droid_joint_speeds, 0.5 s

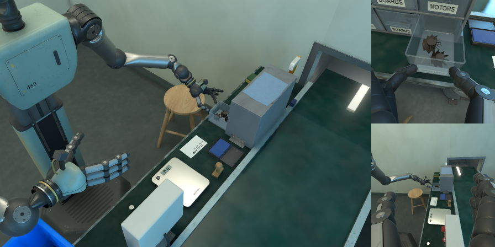R joints 77 48 -50 82 -65 55 142, 577 -116 612, -11 98 -15, 99 12 1, 126, tips 0 -75 145, 23 74 147, 0 74 147, -23 74 147. L joints -17 25 49 73 -49 -6 104, 422 653 68, 83 8 -56, 9 -100 -1, 54, tips 0 36 145, 23 -102 129, 0 -35 146, -23 -103 129. Torso joints 837. Camera 1021 -353 1253, -40 52 -76, 78 63 3

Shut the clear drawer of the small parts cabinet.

[0.00, 0.00, 0.00, 0.00, 0.00, 0.00, 0.00, 0.00, 0.000, 0.000, 0.000, 0.000, 0.000, 0.000, 0.000, 0.000, 0.000, 0.000, 0.000, 0.000, 0.33, 0.10, -0.22, -0.25, 0.12, -0.09, -0.06, 0.57, 0.000, 0.000, 0.000, 0.000, 0.000, 0.000, 0.000, 0.000, 0.000, 0.000, 0.000, 0.000, 0.000]
